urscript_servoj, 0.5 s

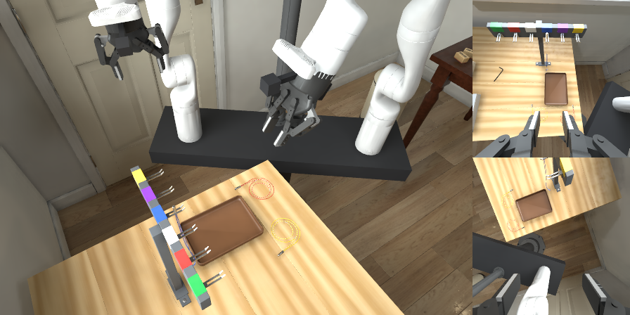R joints 25 -11 26 87 0 100 17, 311 -345 1201, 5 9 -99, 28 -96 -7, 85. L joints 43 13 8 71 -13 73 21, 452 -33 1184, 21 -37 -90, -82 -57 5, 34. Camera 919 -66 1645, -64 -7 -76, -10 100 0
servoj([0.4335, -0.2000, 0.4535, 1.5257, -0.0041, 1.7471, 0.3005]) # right
rq_move(0) # right
servoj([0.7500, 0.2340, 0.1458, 1.2468, -0.2298, 1.2684, 0.3580]) # left
rq_move(154) # left

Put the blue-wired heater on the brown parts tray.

servoj([0.9910, 0.2997, 0.4205, 1.4375, -0.5173, 0.7404, 0.5577]) # left
